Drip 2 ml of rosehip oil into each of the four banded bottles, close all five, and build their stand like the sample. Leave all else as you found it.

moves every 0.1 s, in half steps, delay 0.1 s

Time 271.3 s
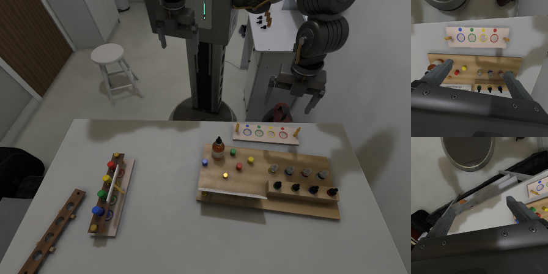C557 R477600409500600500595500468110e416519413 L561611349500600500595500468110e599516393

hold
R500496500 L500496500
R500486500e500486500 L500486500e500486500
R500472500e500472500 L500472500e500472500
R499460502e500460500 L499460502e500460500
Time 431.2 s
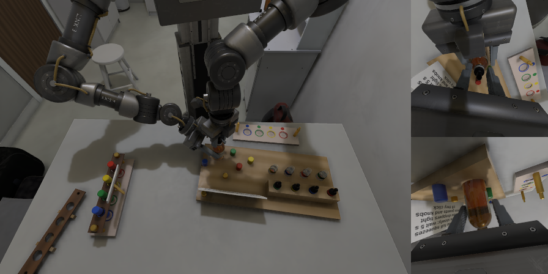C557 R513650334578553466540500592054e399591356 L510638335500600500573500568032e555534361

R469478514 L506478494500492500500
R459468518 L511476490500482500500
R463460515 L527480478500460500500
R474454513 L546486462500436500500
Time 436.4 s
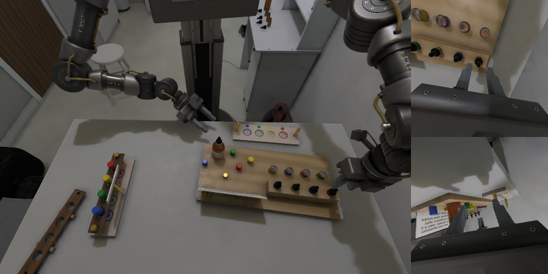C557 R503653363575553459548500588054e388604384 L596636295500600500599500486032e587549354

hold
hold
hold
hold
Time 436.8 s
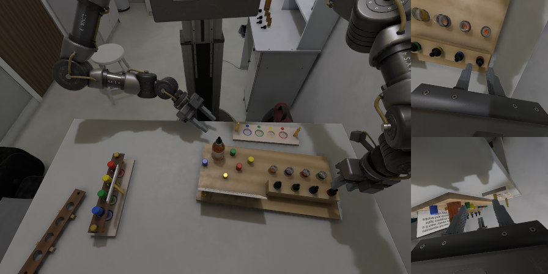C557 R504653364574553459548500588054e388605384 L596636295500600500599500486032e588549354

hold
hold
R502506501 L502502501
R500514500500500500494 L502504501500500500506
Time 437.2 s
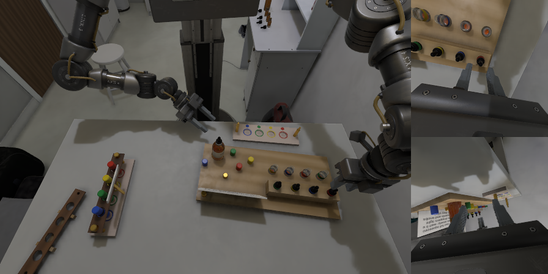C557 R504653364574553459548500588054e388605384 L596636295500600500599500486032e588549354

R500524500 L503508499
R502530501500498500500 L503508499
R502528501 L502506501
R500518500 L503504499
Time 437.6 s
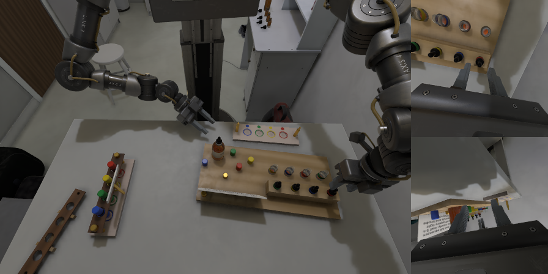C557 R504658364574553459548500588048e389606386 L596638295500600500599500486038e586550354

R500508500
hold
L499500502
R500500500
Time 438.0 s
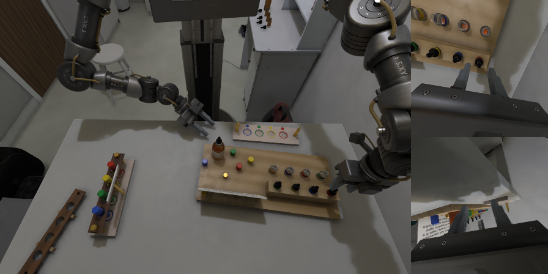C557 R504660364575553460547500588048e390607386 L597638295500600500599500486038e586551353

hold
hold
hold
L500508500
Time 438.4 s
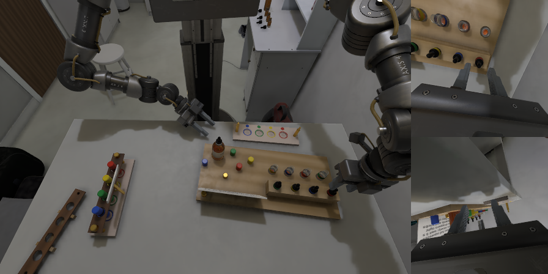C557 R504660364575553460547500588048e390607386 L597638295500600500599500486038e586551354

L500518500
L500534500
L500542500
L498538499
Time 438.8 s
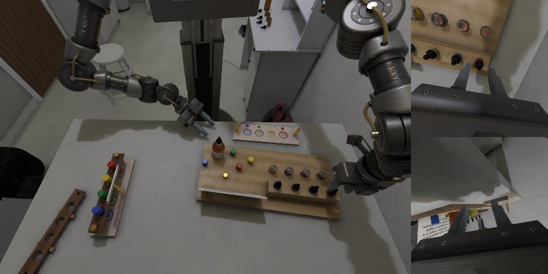C557 R504660364575553460547500588048e390607386 L597642295500600500599500486038e583554354

L500524500
L500512500
hold
hold
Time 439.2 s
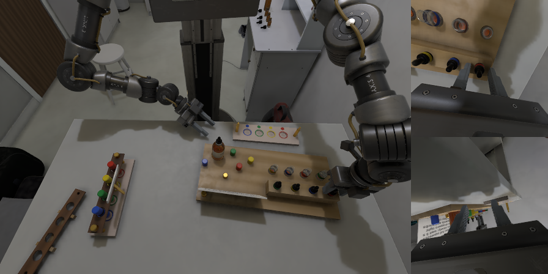C557 R504660364575553460547500588048e390607386 L597648295500600500599500486038e581559354

L500500500500500500462
hold
hold
hold
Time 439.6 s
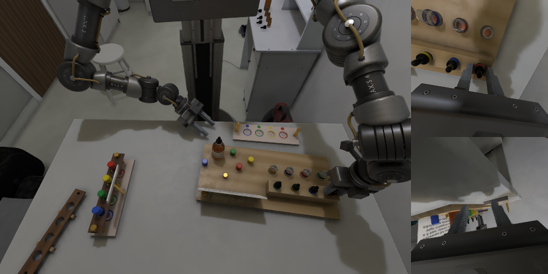C557 R504660364575553460547500588048e390607386 L597648295500600500599500486022e581559354

hold
hold
hold
hold
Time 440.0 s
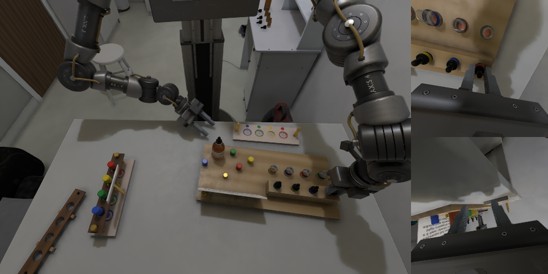C557 R504660364575553460547500588048e390607386 L597648295500600500599500486020e581559354

L503500499
hold
hold
hold
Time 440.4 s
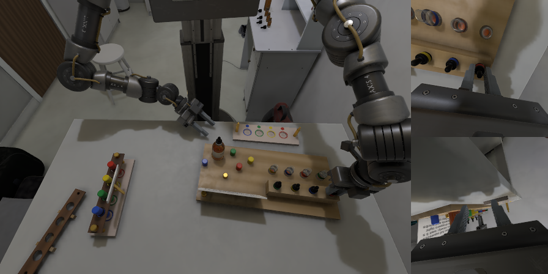C557 R504660364575553460547500588048e390607386 L597648295500600500599500486020e581559354

L500492500
L500480500
L502464501
L501454503500498500500e532458498
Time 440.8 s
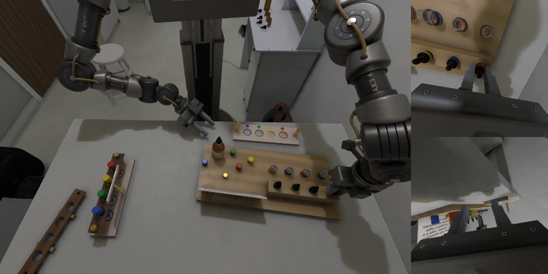C557 R504660364575553460547500588048e390607386 L597646295500600500599500486020e581558354

L496452507500492500500e554450504
L493460517500484500500e570454511
L481474536502466501500e586470523
L470486552500446500500e595478532
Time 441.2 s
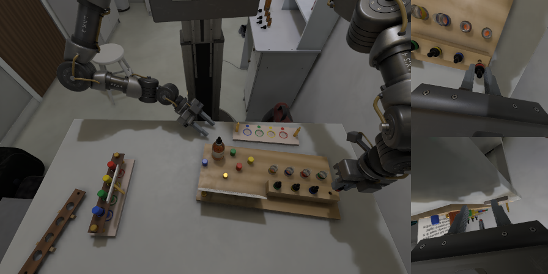C557 R504660364575553460547500588048e390606386 L596637297500600500600500492020e592549355

L462496566500432500500e586484539
L458498572501426503500e570494534
L465502560501440503500e546498525
L478504538502462501500e521496512
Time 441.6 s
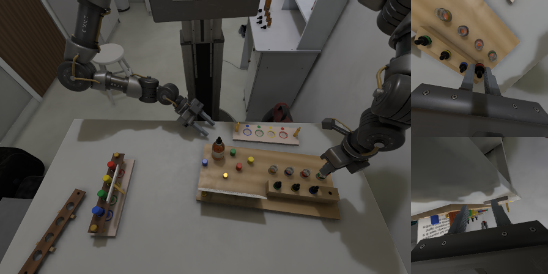C557 R504660364575553460547500588048e390607386 L589635309500600499593500538020e610545362

L486504520502480501500
hold
hold
hold
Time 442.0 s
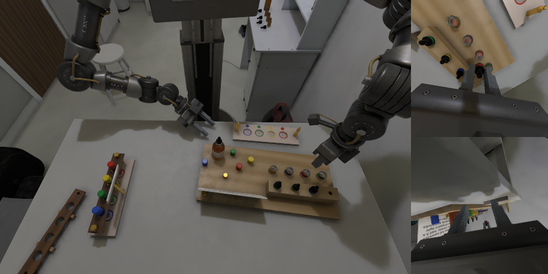C557 R504660363575553460547500588048e390607386 L586636314500600500584500554020e613545364

L499512502
L499524502
L499540502
L499550502
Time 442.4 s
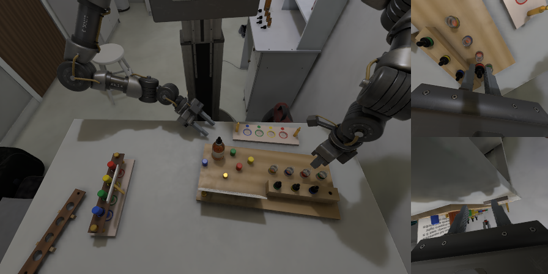C557 R504660364575553460547500588048e390607386 L586638315500600500584500554020e612546364

L500548500
L500540500500504500500
L497526501500524500500
L501520503501546498500
